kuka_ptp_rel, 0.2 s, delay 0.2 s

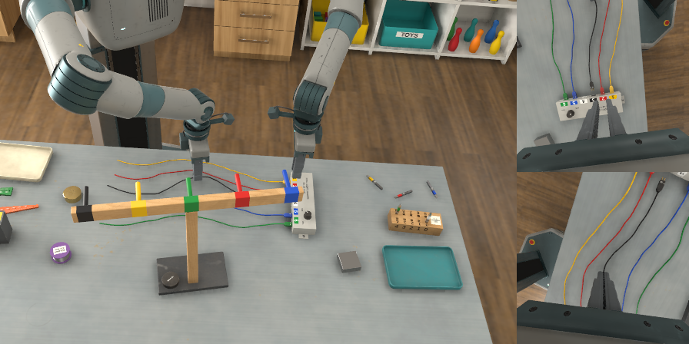R joints 99 14 -126 115 -97 55 33, 481 -39 834, 0 0 -100, 92 -39 0, 2. L joints 100 28 -120 91 99 -65 112, 652 173 896, 0 0 -100, -81 58 0, 18. Torso joints 728. Camera 1377 -565 2022, -51 43 -75, 57 82 8

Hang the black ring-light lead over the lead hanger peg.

R: PTP_REL {A1 4.75, A2 1.27, A3 2.86, A4 1.17, A5 6.12, A6 2.28, A7 -2.50}
R: GRIP(0.0)
L: PTP_REL {A1 0.08, A2 -0.01, A3 0.05, A4 -0.04, A5 0.10, A6 -0.11, A7 -0.06}
SET_torso({t1 -1.3})
